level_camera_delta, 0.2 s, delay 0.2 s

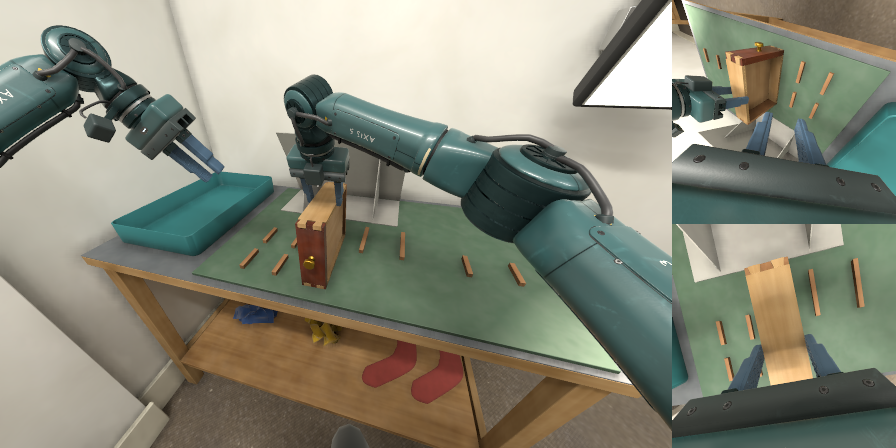R -26 222 462, 7 94 33, 97 1 -24, 57. L -245 145 424, 55 82 17, -82 50 27, 32. Base. Camera 410, 0 53 84, 100 0 0

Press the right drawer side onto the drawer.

R500508500499500500488 L500500500 B500500500
